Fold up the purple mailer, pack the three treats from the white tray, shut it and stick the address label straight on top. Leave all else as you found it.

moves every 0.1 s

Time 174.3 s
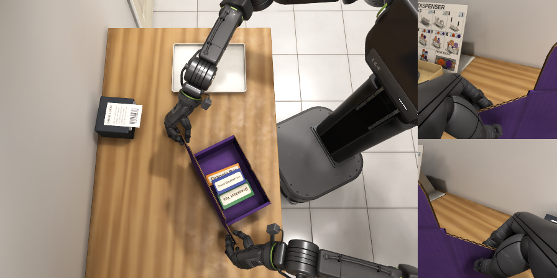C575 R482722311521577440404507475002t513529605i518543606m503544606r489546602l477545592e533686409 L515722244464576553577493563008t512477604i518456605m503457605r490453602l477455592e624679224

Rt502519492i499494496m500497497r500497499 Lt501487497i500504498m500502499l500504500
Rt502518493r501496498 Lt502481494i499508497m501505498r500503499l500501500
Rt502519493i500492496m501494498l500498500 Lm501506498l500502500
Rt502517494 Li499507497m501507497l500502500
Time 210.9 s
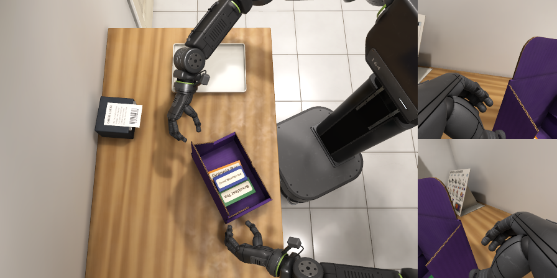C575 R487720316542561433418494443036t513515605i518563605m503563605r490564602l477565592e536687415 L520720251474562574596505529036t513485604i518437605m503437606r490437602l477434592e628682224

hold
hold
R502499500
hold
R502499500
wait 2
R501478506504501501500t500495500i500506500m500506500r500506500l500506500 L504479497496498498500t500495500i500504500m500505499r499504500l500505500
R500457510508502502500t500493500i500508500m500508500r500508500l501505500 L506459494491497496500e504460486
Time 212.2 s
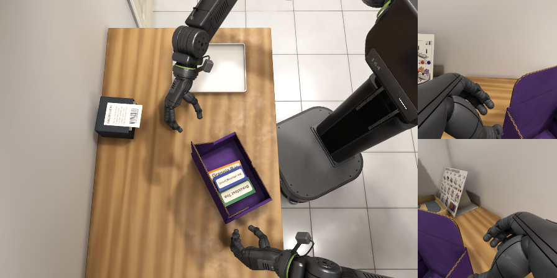C575 R487700318538572442416499445050t513508605i518571606m503571605r490571602l477572592e532672419 L522701249476574562594503533023t513477604i518442605m503442605r489441602l477439592e629665219

R505462451515504504500l500501500 L475452529484494492500t500503500i500500501m500499500
R505470441514504504500 L471460534485494492500
R507474438513504504500 L478472527489496495500i500498500m500499500
R508475440512503504500
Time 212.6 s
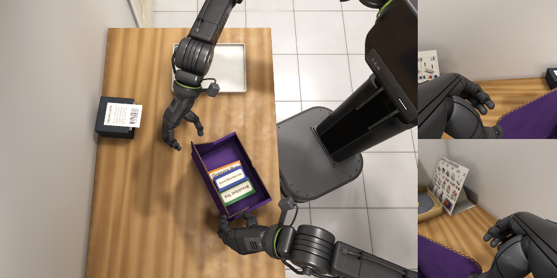C575 R488689301533582453414505449051t513508605i518571605m503571605r490571602l477573592e526663402 L513687258480586548592500539025t513479604i518442606m503441605r489441602l477439592e616655222

R507481457509503503500 L498493506
R506489476
L502499501500500500500
hold
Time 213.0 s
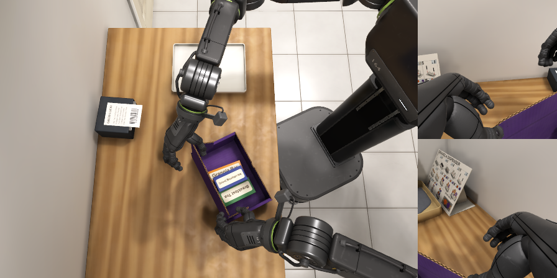C575 R490685290529586459413507452051t513508605i518571605m503571605r490571602l477573592e524659390 L513686258480587546592501539026t513480604i518441605m503441605r489441602l477439592e615654223

hold
hold
hold
hold
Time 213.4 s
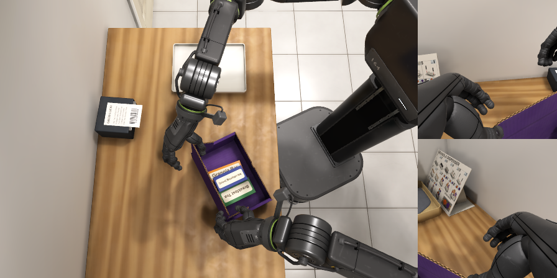C575 R489685290529586459413506452051t513508605i518571605m503571605r490571602l477573592e524659390 L512686259480587546592500539026t513480604i518441605m503441605r489441602l477439592e615654223

L502500499
hold
R501499501
hold
hold
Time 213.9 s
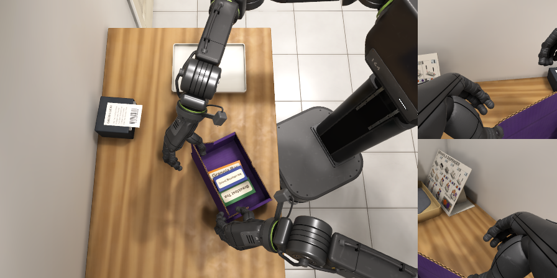C575 R490685290529586459413506452051t513508605i518571605m503571605r490571602l477573592e524659390 L513686259480587546592500539026t513480604i518441605m503441605r489441602l477439592e615654223

L499505504t500498501i500503500m500503500r500503500l500503500
L497512508t500497500i500502500m500501500
L495517511t501488498i500507499m500503499l500503500
L495519512t500498500i500501500m500501500
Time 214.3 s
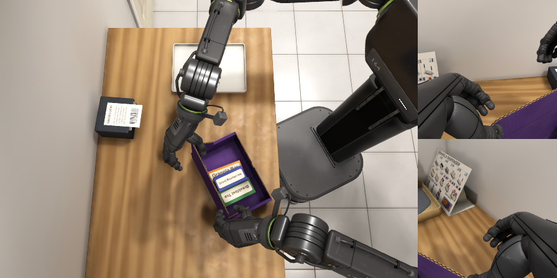C575 R490685290529586459413506452051t513508605i518571605m503571605r490571602l477573592e524659390 L512689260480587546592500539020t513476604i518444605m503443605r489444602l477442592e613655223

L495519511t500490497i500505498m500503499e490507505
L495518510500499500500t499504501i500498500m500501500e490504505
L497512508t499504501e492502504
L499506505m500499501e494501503
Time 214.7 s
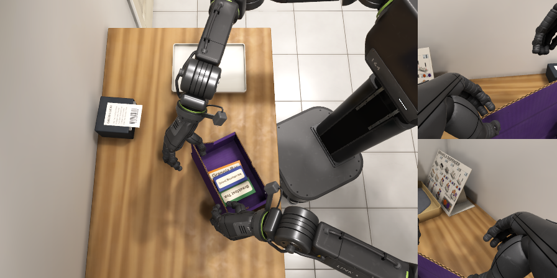C575 R490685290529586459413506452051t513508605i518571605m503571605r490571602l477573592e524659390 L510695263480587546592500540016t513474604i518445605m503445605r489444602l477442592e611657225

Li500499501e496501502
Lt500498500i500501500m500502500r500503500l500503500
Lt500495500i500504500m500505500r500505500l500505500
Li500505500m500505500r500505500
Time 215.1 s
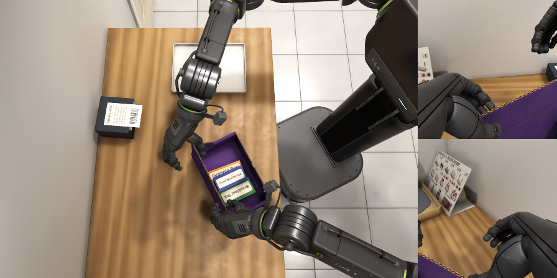C575 R490685290529586459413506452051t513508605i518571605m503571605r490571602l477573592e524659390 L509696264480587545592500540018t512476604i518445605m503445605r489445602l477443592e611657225

Lt500496500m500505500r500506500l500505500
Lt500496500i500504500m500505500r500506500l500505500
Lt500496500i500505500m500505500r500506500l500505500
Lt500496500i500505500m500505500r500506500l500505500
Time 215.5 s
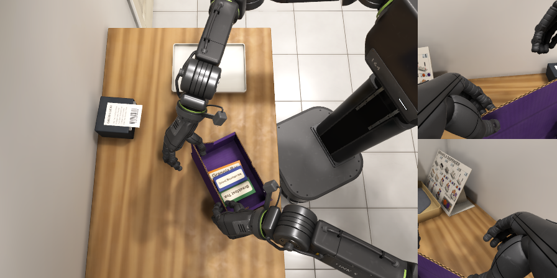C575 R490685290529586459413506452051t513508605i518571605m503571605r490571602l477573592e524659390 L509696264480587545592500540005t512470604i518451605m503452605r489453602l477451592e611657225

Lt500496500i500505500m500505500l500505500
Lt500495500i500505500m500505500l500504500
Lt501495498i500503499m500502499l500505500
Lt502484493i499507496m501504497r501504498
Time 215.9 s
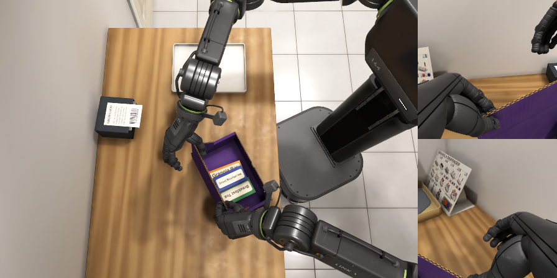C575 R490685290529586459413506452051t513508605i518571605m503571605r490571602l477573592e524659390 L509696264480587545592500540000t512468605i518455606m503456606r489456603l477455592e611657225

Lt503474487i499512494m501506496r501505498
Lt504472485i499513494m501507496
Li499514494m500508496
Li497514493
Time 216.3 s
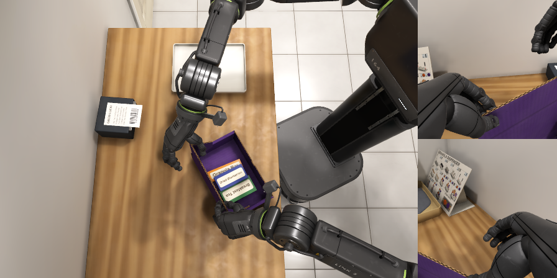C575 R490685290529586459413506452051t513508605i518571605m503571605r490571602l477573592e524659390 L509696264480587545592500540000t514466604i521456605m503456605r489457603l477458592e611657225

Lt502473486r501505498
hold
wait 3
Li493514493
L501498501
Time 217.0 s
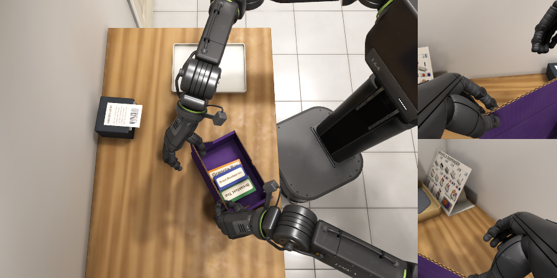C575 R490685290529586459413506452051t513508605i518571605m503571605r490571602l477573592e524659390 L509696264480587545592500540000t514466604i521456605m502457605r490458602l477458592e611657225

hold
hold
L501499501
R502500499 L503499502499500502500
